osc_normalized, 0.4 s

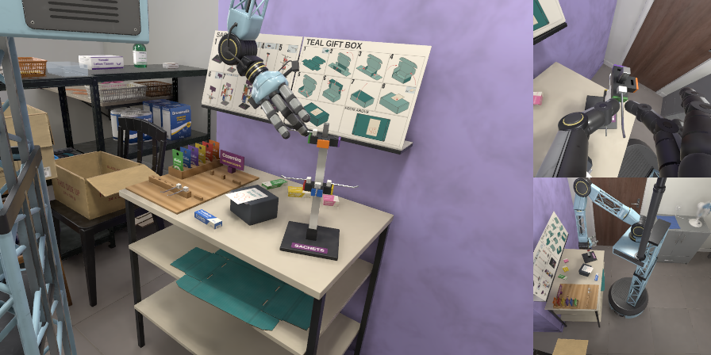R 569 104 331, 44 -62 -65, -61 -74 29, 7, tips 0 -16 176, 30 101 174, 0 14 178, -30 101 173. Base. Camera 111 -694 552, 39 84 -37, 92 -39 7

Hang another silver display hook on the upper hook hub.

[-0.062, 0.090, 0.088, 0.000, 0.000, 0.000, 0.83, 0.000, 0.000, 0.000, 0.000, 0.095, -0.071, 0.000, 0.000, 0.000, 0.000, 0.102, -0.076, 0.000, 0.000, 0.000]
